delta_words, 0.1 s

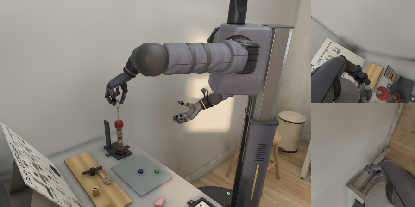R 124 543 1222, -97 -11 -22, -17 95 26, 96, tips 15 -12 123, 21 106 124, 4 106 125, -13 107 122, -28 104 102. L -164 375 936, 0 100 -4, 100 1 9, 11, tips 16 -32 124, 23 -54 124, 6 -62 126, -10 -43 56, -22 -42 51. Base. Camera 638, 0 38 93, 100 0 0

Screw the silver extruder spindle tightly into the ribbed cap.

R right 0t500500500 L up 1 near 2 tipaway 1 open 12t499507500i500488501m500492500r500501502l501500500 B500500500
